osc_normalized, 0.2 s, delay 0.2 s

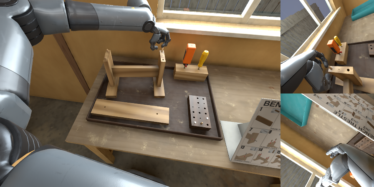R 616 -427 1239, 100 3 0, 0 0 -100, 90, tips 17 -7 124, 28 99 125, 6 100 124, -17 101 121. L 686 93 1082, 1 -2 -100, -80 60 -2, 9, tips 17 -28 107, 25 -63 108, 6 -44 75, -13 -40 67. Base. Camera 121 21 1460, 57 17 -80, 29 -96 0

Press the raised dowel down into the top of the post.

[0.000, 0.000, 0.000, 0.000, 0.000, 0.000, -0.88, 0.000, 0.000, 0.000, 0.000, 0.000, 0.000, 0.000, 0.000, 0.000, 0.000, 0.000, 0.000, -0.004, -0.002, -0.053, 0.000, 0.000, 0.000, 0.81, 0.000, 0.000, 0.000, 0.000, 0.000, 0.000, 0.000, 0.000, 0.000, 0.000, 0.000, 0.000, 0.000, 0.000, 0.000]
